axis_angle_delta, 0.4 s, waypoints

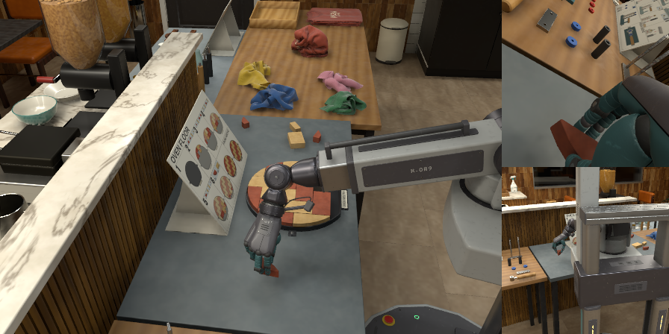R 536 246 871, 2 1 -100, 3 100 1, 21, tips 15 29 122, 23 64 123, 6 66 123, -8 28 65, -16 31 56. Base. Camera 277 969 1745, 31 -75 -59, -93 -37 -2

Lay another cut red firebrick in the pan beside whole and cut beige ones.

position: -1.3 -1.3 -0.6; rotation: -0.01 0.06 1.00 14.4; gripper: 0.7; thumb: 0.1 2.3 -0.8; index: -0.1 -0.9 -0.3; middle: -0.1 -1.4 -0.5; ring: 0.0 0.0 0.0; little: 0.1 0.0 0.0
base: 0.0 0.0 0.0
